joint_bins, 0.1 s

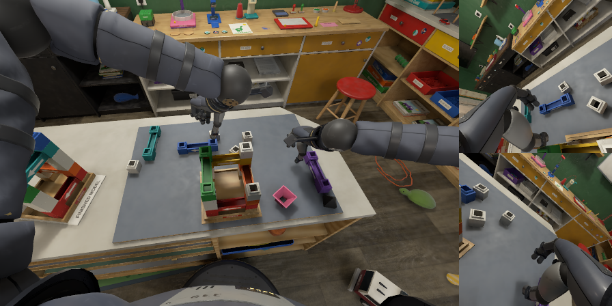R joints 91 53 -112 116 43 -54 73, 527 -189 100, 0 0 -100, 98 18 0, 51, tips 15 13 124, 24 80 125, 6 80 126, -10 40 66, -21 39 59. L joints 115 15 -119 105 78 -88 111, 517 92 208, -11 18 -98, -88 -47 1, 51, tips 15 -13 124, 23 -80 125, 7 -80 125, -10 -40 66, -21 -39 59. Torso joints 626. Base. Head 4 53. Camera 124 4 609, 60 4 -80, 7 -100 0

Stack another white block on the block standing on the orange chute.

127 115 130 117 132 128 128 137 128 128 128 128 128 128 128 128 128 128 128 128 128 128 128 126 136 126 129 114 146 108 136 128 128 128 128 128 128 128 128 128 128 128 128 128 128 128 128 128 128 128 128 128
